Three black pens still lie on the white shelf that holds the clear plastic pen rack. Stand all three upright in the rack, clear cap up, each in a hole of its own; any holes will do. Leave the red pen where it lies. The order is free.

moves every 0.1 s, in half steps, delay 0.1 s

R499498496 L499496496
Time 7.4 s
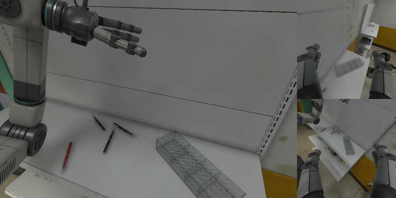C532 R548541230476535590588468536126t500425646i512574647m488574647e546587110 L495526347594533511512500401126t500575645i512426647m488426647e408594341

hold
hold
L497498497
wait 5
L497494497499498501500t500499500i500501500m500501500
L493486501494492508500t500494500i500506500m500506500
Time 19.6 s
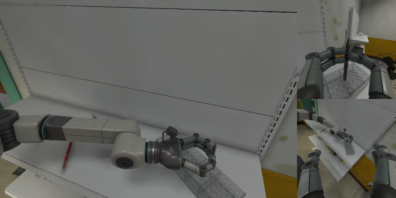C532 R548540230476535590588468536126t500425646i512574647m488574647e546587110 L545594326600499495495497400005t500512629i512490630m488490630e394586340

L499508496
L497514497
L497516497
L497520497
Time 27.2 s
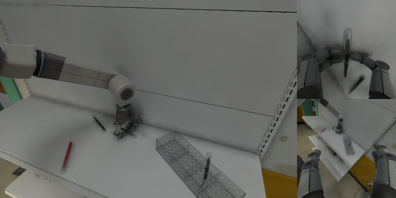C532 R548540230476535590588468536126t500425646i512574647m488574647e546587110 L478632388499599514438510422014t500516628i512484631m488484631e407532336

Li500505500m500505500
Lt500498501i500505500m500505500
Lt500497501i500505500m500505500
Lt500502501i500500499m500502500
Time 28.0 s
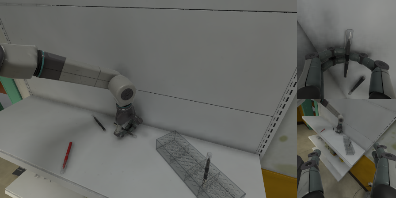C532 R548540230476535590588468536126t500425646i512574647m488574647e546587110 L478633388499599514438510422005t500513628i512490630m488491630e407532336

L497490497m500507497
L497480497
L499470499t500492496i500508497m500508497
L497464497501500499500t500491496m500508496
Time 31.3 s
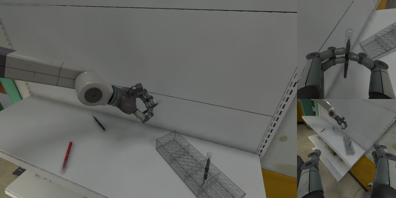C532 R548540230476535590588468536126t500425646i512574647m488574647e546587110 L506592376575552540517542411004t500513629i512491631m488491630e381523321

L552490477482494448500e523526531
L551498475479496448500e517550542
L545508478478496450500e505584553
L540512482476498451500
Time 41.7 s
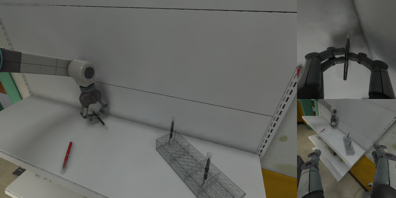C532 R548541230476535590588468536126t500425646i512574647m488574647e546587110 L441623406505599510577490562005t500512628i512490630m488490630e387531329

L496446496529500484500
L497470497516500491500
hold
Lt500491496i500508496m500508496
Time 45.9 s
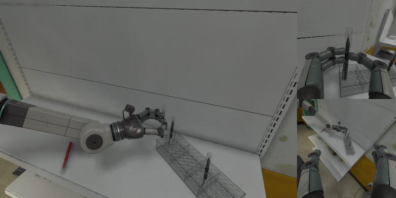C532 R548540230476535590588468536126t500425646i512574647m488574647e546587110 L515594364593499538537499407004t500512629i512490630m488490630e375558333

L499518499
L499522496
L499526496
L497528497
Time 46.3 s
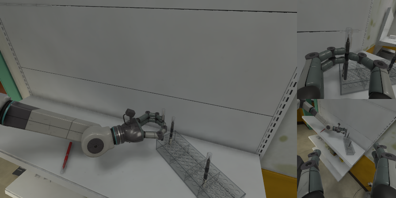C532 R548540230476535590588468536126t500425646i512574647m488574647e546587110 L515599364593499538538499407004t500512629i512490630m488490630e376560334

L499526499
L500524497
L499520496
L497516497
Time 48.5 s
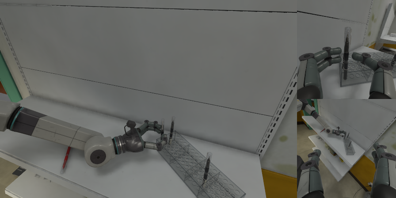C532 R548540230476535590588468536126t500425646i512574647m488574647e546587110 L515609364593499538538499407023t500521629i512481630m488481630e379563336

hold
L488494492
L467490485
L447478478498500504500e457464471
L440458474495500513500
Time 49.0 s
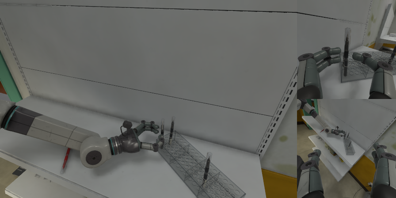C532 R548541230476535590588468536126t500425646i512574647m488574647e546587110 L511608362593499538538499407024t500522629i512480631m488480630e377561335

L439436472491500519500
L439420472489500526500
L447416475489502529500
L460422480490502528500
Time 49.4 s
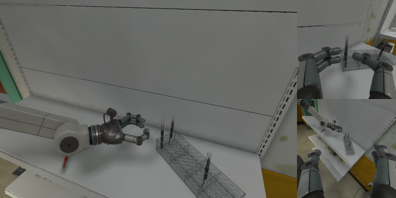C532 R548540230476535590588468536126t500425646i512574647m488574647e546587110 L499596357591516537538498408024t500521629i512480631m488480630e364547322

L472444488492500521500
L488470492495500510500
L497492497
hold
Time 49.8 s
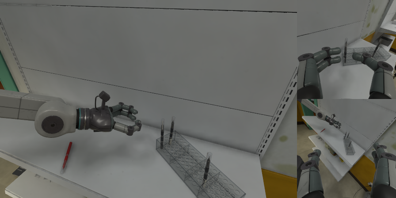C532 R548540230476535590588468536126t500425646i512574647m488574647e546587110 L494587355589529536538499407024t500521629i512480631m488480630e357538310

hold
hold
hold
hold
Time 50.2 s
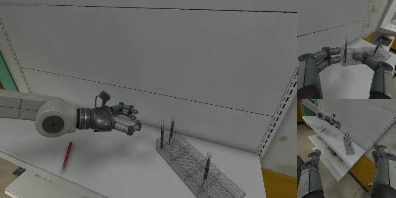C532 R548540230476535590588468536126t500425646i512574647m488574647e546587110 L494587355589528536538498407024t500521629i512480631m488480630e356539310

hold
hold
hold
hold
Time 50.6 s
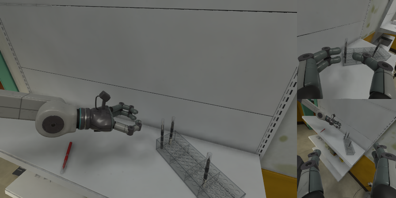C532 R548540230476535590588468536126t500425646i512574647m488574647e546587110 L494587355589528536538498407024t500521629i512480631m488480630e357539310

hold
hold
hold
hold
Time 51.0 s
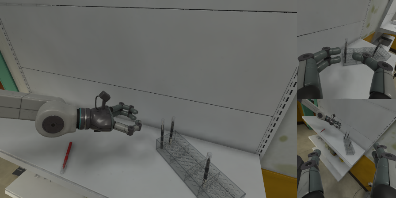C532 R548540230476535590588468536126t500425646i512574647m488574647e546587110 L494587355589528536538498407024t500521629i512480631m488480630e357539310

done
